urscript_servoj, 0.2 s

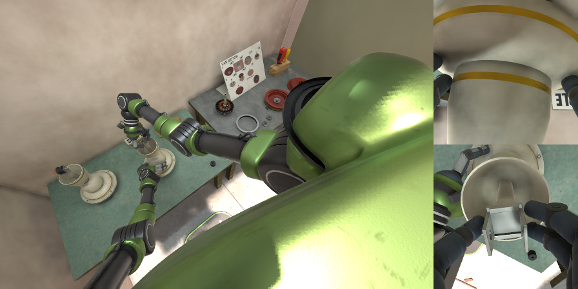R joints -15 47 41 37 -104 69, 657 0 317, 0 -1 -100, 64 -77 1, 35, tips 0 -26 146, 12 26 146, -12 25 147. L joints -20 19 40 -65 -26 -42, 634 24 91, 46 -45 -76, 65 76 -6, 110, tips 0 64 146, 12 -66 146, -12 -60 148. Torso joints 816. Base. Camera 85 -39 1064, 38 -30 -87, -61 -79 0
servoj([-0.2638, 0.8235, 0.7142, 0.6390, -1.8170, 1.2061]) # right
rq_move(185) # right
set_thumb([0.000, -0.026, 0.146]) # right
set_index([0.012, 0.026, 0.146]) # right
set_middle([-0.012, 0.025, 0.147]) # right
servoj([-0.3576, 0.3273, 0.7025, -1.1418, -0.4589, -0.7280]) # left
rq_move(33) # left
set_thumb([0.000, 0.064, 0.146]) # left
set_index([0.012, -0.066, 0.146]) # left
set_middle([-0.012, -0.060, 0.148]) # left
set_torso([0.816])
set_base([0.000, 0.000, 0.0000])

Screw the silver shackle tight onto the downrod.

servoj([-0.2524, 0.7071, 0.9265, 0.6942, -1.6547, 1.5698]) # right
rq_move(199) # right
set_thumb([0.000, -0.023, 0.146]) # right
set_index([0.012, 0.024, 0.146]) # right
set_middle([-0.012, 0.022, 0.147]) # right
servoj([-0.3575, 0.3356, 0.6815, -1.1575, -0.4543, -0.7085]) # left
rq_move(63) # left
set_thumb([0.000, 0.061, 0.147]) # left
set_index([0.012, -0.058, 0.148]) # left
set_base([0.000, 0.000, 0.0001])
